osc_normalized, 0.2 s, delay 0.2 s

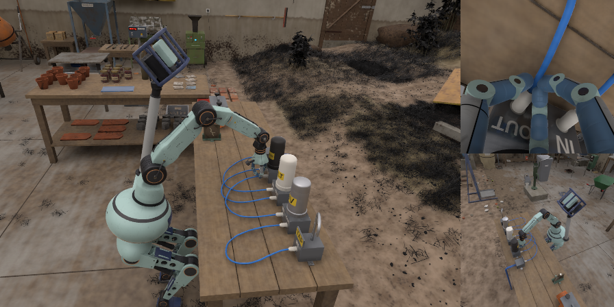R 541 113 42, 6 0 -100, -1 100 0, 3, tips 0 -14 146, 7 5 146, -3 5 145. Base. Camera 155 -1310 1015, 13 86 -50, 99 -12 4

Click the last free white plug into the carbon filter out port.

[0.000, 0.000, 0.000, 0.000, 0.000, 0.000, 0.59, 0.000, 0.000, 0.000, 0.000, 0.000, 0.000, -0.022, 0.010, 0.000, -0.002, 0.000, 0.000]
